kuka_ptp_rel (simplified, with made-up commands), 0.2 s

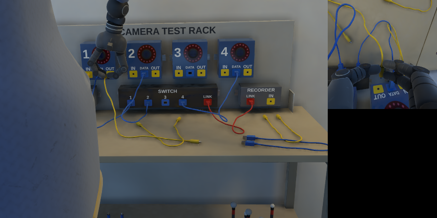R joints 97 34 -106 85 -62 9 58, 920 -147 981, 14 24 -96, 7 96 25, 3, tips 0 -15 159, 15 10 160, -15 12 161. Torso joints 757. Camera -500 -284 1294, 95 -5 -30, -6 -100 -3

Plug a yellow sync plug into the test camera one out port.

PTP_REL {A1 0.32, A2 -1.42, A3 -1.22, A4 -3.48, A5 0.99, A6 1.56, A7 -1.54}
GRIP(0.0)
SET_torso({t1 -5.9})
